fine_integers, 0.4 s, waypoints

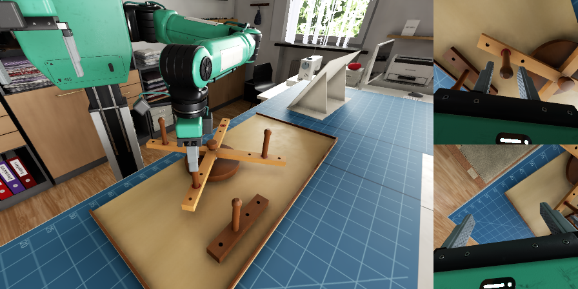R 496 -43 343, 0 0 -100, 0 100 0, 110. L 639 205 152, -1 0 -100, -93 37 1, 40. Base. Camera 1002 101 440, -76 34 -55, 41 91 0
49623,-4261,34311,6,31383,17,11000,63890,20455,15247,17551,-26019,-72,3988,0,0,0

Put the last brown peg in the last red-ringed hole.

49638,-4271,34303,6,31386,25,11000,63947,20406,18417,17541,-26004,-75,3988,1,2,3
